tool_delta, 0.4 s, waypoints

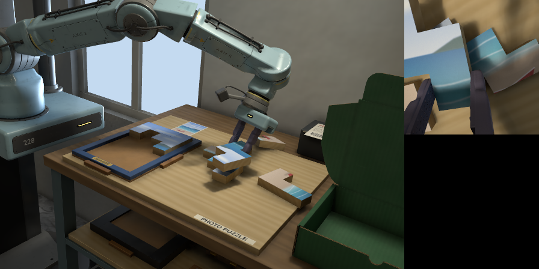R 108 371 864, -38 88 -27, -58 0 82, 38. Base. Camera 456, 3 38 92, 100 -8 0

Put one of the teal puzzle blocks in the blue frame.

R536538518462500569491 B500500500
